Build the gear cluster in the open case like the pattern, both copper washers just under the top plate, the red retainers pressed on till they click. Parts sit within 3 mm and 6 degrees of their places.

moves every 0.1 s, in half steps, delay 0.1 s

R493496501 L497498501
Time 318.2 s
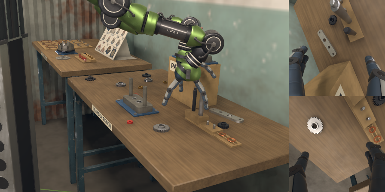C519 R536595521500600500599500489126t500425646i512574647m488574647e472508523 L555591580545588483412546507126t500575645i512426647m488426647e463529617

hold
hold
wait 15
R496494498t500501500i500499500m500499500 L494498499t500499500i500501500m500501500
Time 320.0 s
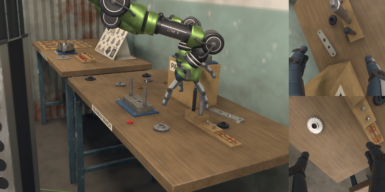C519 R536595521500600500599500489126t500425646i512574647m488574647e472508523 L555592580545588483412546507126t500575645i512426647m488426647e464529617

R513482491499500493500t500509500i500491500m500491500 L480502495498504495500t500491500i500509500m500509500
R534470483500498485500t500512500i500488500m500488500 L461506489498508490500t500488500i500512500m500512500
R553460489502488477500t500511500i500489500m500489500 L442508491498516486500t500489500i500511500m500511500
R567454503503478470500t500510499i500490499m500490499 L430506498498522481500t500489500i500511500m500511500
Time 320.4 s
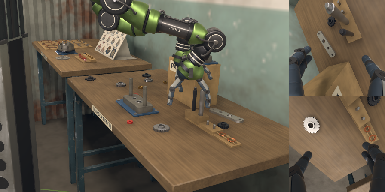C519 R540593519504600500599496490112t500435646i512564647m488564647e473507523 L552592579547586481413549508113t500566646i512436647m488436647e460532617

R567456522503466470500t500511500i500489500m500489500 L427502515499526478500t500489500i500511500m500511500
R559460539500460471500t500511500i500489500m500489500 L433498531502530477500t500489500i500511500m500511500
R548466553501456474500t500503500i500498500m500498500 L441492546504532478500t500489500i500511500m500511500
R538472562500456476500t500513500i500490500m500490500 L447490557507532479500t500489498i500511497m500511497
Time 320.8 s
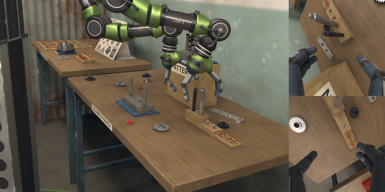C519 R552586522519598504598480508088t500447646i512552647m488552647e474505524 L541593581553580474422559521088t500553646i512448647m488448647e446542621

R530474564499454478500t500501500i500500499m500500499 L453488564510534483500t500489494i500511493m500511493
R523478570499454482500t500513500i500490500m500490500 L456486570514534484500t500488489i500511489m500511489
R516478571499452484500t500498500i500500499m500500499 L458486575516534485500t500492499i500506499m500506499
R509478575497452483500i500499500m500499500 L458486580517534486500t500499498i500502497m500502497
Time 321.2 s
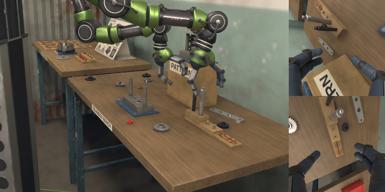C519 R558582533529595510590469532075t500455646i512547647m488547647e472510529 L534591592556577468434564538059t500539639i512463639m488463639e434548627

R504480577497452483500i500502500m500502500 L459488584518534489500t500495499i500504499m500504499
R500478577496452485500 L458488586521532492500t500485493i500512495m500512495
R492480578495450487500i500501500m500501500 L458490586522532495500t500499497i500499500m500499500
R486480577494450489500 L458490586523532498500t500494497i500505498m500505498
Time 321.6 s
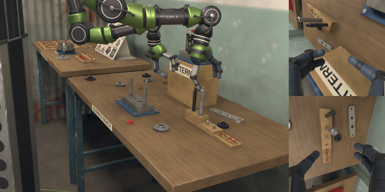C519 R559579547533593518572463558079t500451646i512547647m488547647e467516537 L527589607553577465448562558042t500529636i512470637m488470637e423552633

R482480577494450489500 L456492585524530500500t500508498i500495498m500495498
R475480577493452490500 L454492585523528502500t500498499i500501499m500501499
R472480575492452490500 L451494586524528505500t500492496i500505498m500505498
R466480573492452490500 L451494586523526506500t500504500i500497500m500497500
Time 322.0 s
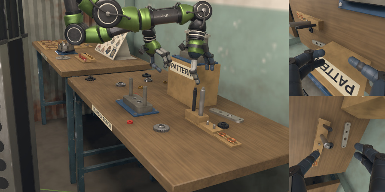C519 R556576559533592523554462575080t500451646i512548646m488548646e463520541 L521588619548581466458555572047t500532634i512468636m488468636e418552635

R463480571491452491500 L449494587524526509500i500496499m500496499
R457480568491452491500 L445494585524526511500i500494500m500494500
R452480566488452492500 L443494584523524513500
R447480561488454492500 L440496582524524515500
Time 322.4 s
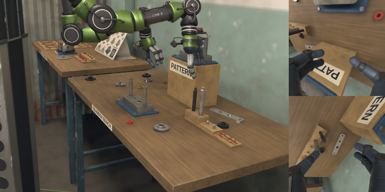C519 R551573570531591527530464588080t500451646i512548646m488548646e457525546 L513587634539587470468543584053t500536634i512465635m488465635e413553637

R444480558488454492500 L437494583523522517500
R442478555487456494500 L435494582522522519500
R439478551485456493500 L431492583521522521500
R434478547485456493500 L428490584522522524500
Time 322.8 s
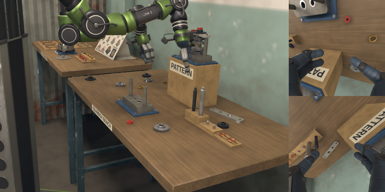C519 R542570580527592528505470595080t500451646i512548646m488548646e450530550 L502587647527594477475530592055t500537634i512465635m488465635e409553637

R431478543485456493500 L422488583521520525500
R429478540485456495500 L418488581520518527500
R427476534483458494500 L417486578517518530500
R424476531483458494500 L416484576516518532500
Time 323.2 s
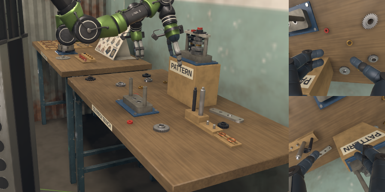C519 R530566588524594526477480595080t500451646i512548646m488548646e439537552 L488585663509599486484515598055t500537634i512465635m488465635e405554637

R424474526483460494500 L414482572515518534500
R421474523481460493500 L411480569515516534500
R417474517480460495500 L408478565513514535500
R417472512480462495500 L410476560511512534500
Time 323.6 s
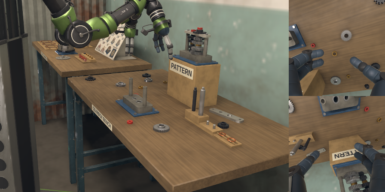C519 R519562592522595522458489590080t500451646i512548646m488548646e433540553 L476582674492599493491506599055t500537634i512465635m488465635e403554637

R426474508482466496500 L422478550508510530500
R439480503486474496500 L438482538506508525500
R460488501490482498500 L461488522
hold
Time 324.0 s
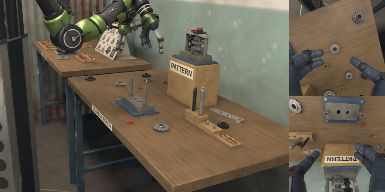C519 R508559593521596516442499582080t500451646i512548646m488548646e425544552 L464579682477597498496501600055t500537634i512465635m488465635e401554636

hold
hold
hold
hold
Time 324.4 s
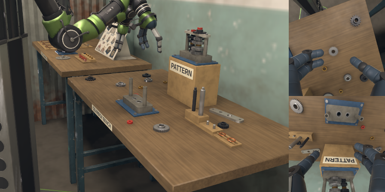C519 R506558594521597515440500580080t500451646i512548646m488548646e424545552 L462579683474597499497500600055t500537634i512465635m488465635e401554636

L496498498
R495496496 L495496497
hold
hold
R496498498 L497498497
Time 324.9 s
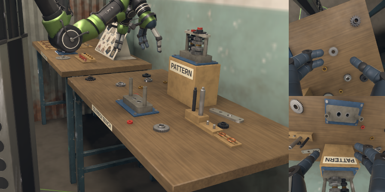C519 R506558593521597515440500580080t500451646i512548646m488548646e424545552 L462579683475597499497500600055t500537634i512465635m488465635e401554636

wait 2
R491500481500502500500 L512498475500508500500t500492495i500508495m500508495
R488502459499506502500 L527496451501518498500t500488495i500512495m500512495
R479506431498510504500 L545496417502528496500t500489496
R473508410498512504500 L556494394500536496500t500492499
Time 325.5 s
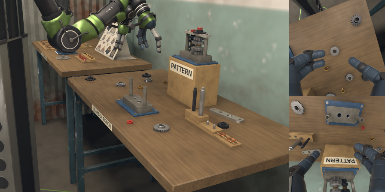C519 R505558590521597515441500581080t500451646i512548646m488548646e422546550 L464578679475597500502500600038t500529630i512473631m488473631e400554636

R467512396497512505500 L560494376498540495500t500494500i500505500m500505500
R463512390496514505500 L557494368498542495500t500495500i500505500m500505500
R459512388496514505500 L552494363497542492500t500495498i500504499m500504499
R458512390496514505500 L549494362496542494500t500498500i500503500m500503500
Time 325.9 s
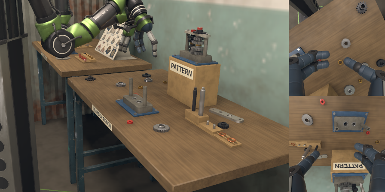C519 R501560576519597512446500584080t500451646i512548646m488548646e417549544 L473578662477597505521500598026t500522630i512478631m488478631e401554637

R456510391497512505500 L545494360496542494500
R456510391497512505500 L541496358496542494500
R454510390497514505500 L536496356494542493500
R453512392496514505500 L532496356494542495500
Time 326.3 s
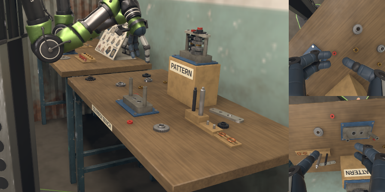C519 R494562558517598510453500588080t500451646i512548646m488548646e410552536 L481577640482598510544499590022t500520630i512481631m488481631e405554637

R450512393495514506500 L530494355494542495500
R450512393495512506500 L525494355494542495500
R450510395497512505500 L523494354494542495500
R450510395497512505500 L521494355493540497500
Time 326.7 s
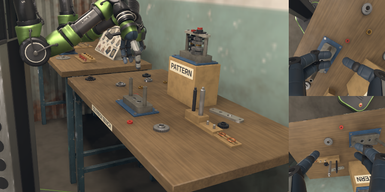C519 R486564539514599507460500592080t500451646i512548646m488548646e399553529 L487577614488599511566500575021t500520630i512481631m488481631e412553632

R450510395497512505500 L517496354495540497500
R447510396497512505500 L515494355495540497500
R447510396496512505500 L510494355493540497500
R444510397496512505500 L508494354493540497500
